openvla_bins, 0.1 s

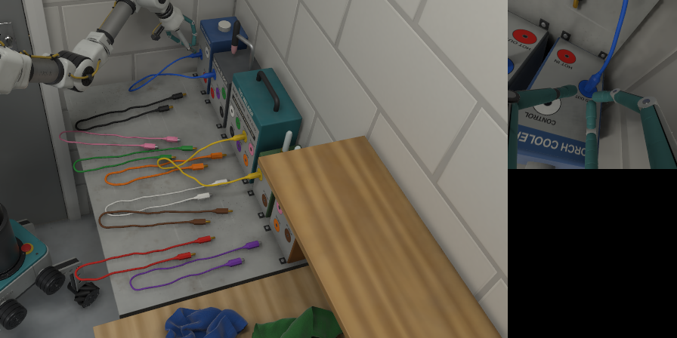R -220 -440 1949, 31 32 89, -37 -82 43, 17, tips 0 -31 197, 7 3 199, -7 2 200. Base. Camera 1372, 13 -65 -75

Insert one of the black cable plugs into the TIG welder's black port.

125 130 123 127 128 128 31 128 127 129 128 128 128 128 128 128 128 128 128
